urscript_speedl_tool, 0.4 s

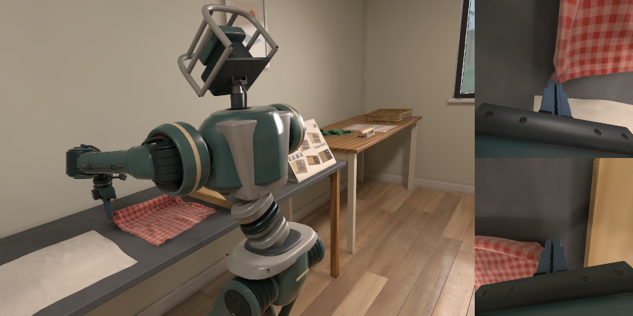R -321 473 1361, -21 98 -3, 51 14 85, 2. L -544 480 1126, 0 100 0, 63 -1 -77, 2. Base. Camera 1336, -2 25 97, 100 8 0

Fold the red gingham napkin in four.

speedl(in_tool([0.003, 0.008, -0.005, 0.13, 0.09, 0.62]), a=5) # right
rq_move(243) # right
speedl(in_tool([0.000, 0.000, -0.002, 0.00, 0.00, 0.00]), a=5) # left
rq_move(255) # left
set_base([0.000, 0.000, 0.000])
